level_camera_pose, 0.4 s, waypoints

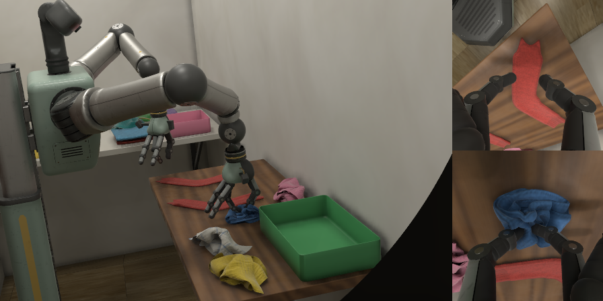R -12 653 1673, 5 100 2, -96 5 -29, 9, tips 0 -14 145, 23 100 131, 0 13 146, -23 101 131. L -273 593 2067, 0 100 -1, 47 1 88, 30, tips 0 25 145, 23 -103 129, 0 -23 147, -23 -100 131. Base. Camera 686, -3 27 96, 100 9 0
R497663668505600502404505471009t500500500i500500500m500500500r500500500 L432648767500600499547501588030t500500500i500500500m500500500r500500500 B500500500

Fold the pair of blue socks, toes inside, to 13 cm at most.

R497664668505600502404505471022t500493501i500502498m500505501r500501499 Li500501500r500497498
